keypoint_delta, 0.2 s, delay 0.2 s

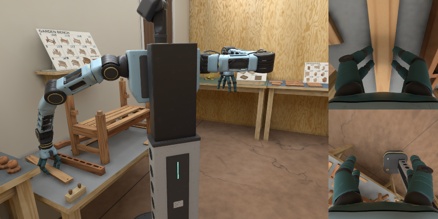R 387 237 1297, 0 100 0, 28 0 -96, 112, tips 19 -66 131, 19 66 131, -19 66 131, -19 -66 131. L -658 627 1043, 0 100 0, 59 0 81, 38, tips 18 26 130, 19 -28 131, -19 -28 131, -19 27 131. Base. Camera 648, -1 27 96, 100 3 0

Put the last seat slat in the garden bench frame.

R500500500t500500500i500500500m500500500r500500500 L503416513497501479519499499t500475491i500538482m500538482r500463483 B500500500
